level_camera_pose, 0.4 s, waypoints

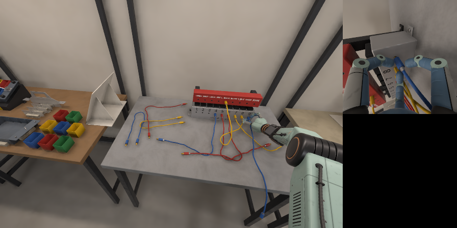R 519 647 685, -12 39 91, -54 74 -39, 27, tips 0 -22 133, 18 10 133, -19 10 132. Base. Camera 1565, 0 66 75, 100 0 0
R630662421488539591446574461027t500500500i500500500m500500500 B500500500

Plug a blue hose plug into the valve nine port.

R628662419487540591445574460016t500502499i494496500m505497500
